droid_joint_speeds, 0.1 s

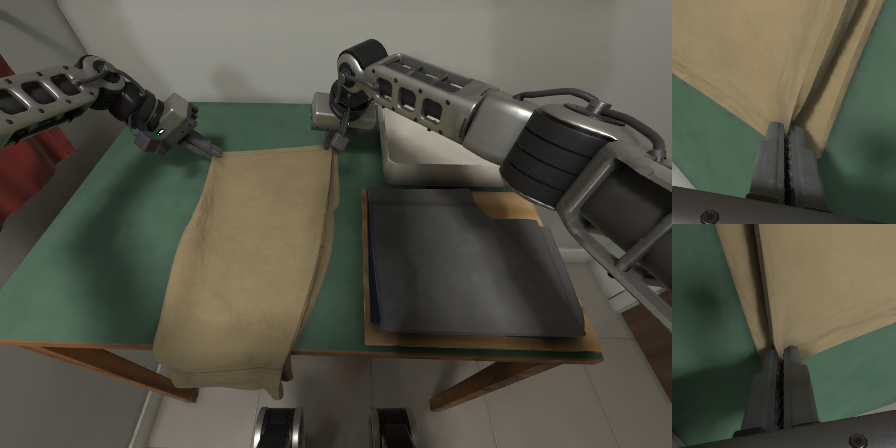R joints 74 2 -78 45 -111 62 37, 635 12 821, 33 25 -91, -13 97 22, 3. L joints 78 39 -93 48 -54 61 3, 608 254 818, 20 -55 -81, -7 81 -58, 3. Torso joints 356. Base. Head 0 53. Camera 114 0 1221, 61 0 -79, 0 -100 0

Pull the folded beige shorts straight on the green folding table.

[-0.01, -0.09, 0.08, -0.24, 0.10, -0.11, -0.24, 0.96, -0.02, 0.04, 0.02, 0.01, 0.03, -0.05, 0.04, 0.95, 0.000, 0.000, 0.000, 0.00, 0.00, 0.00]
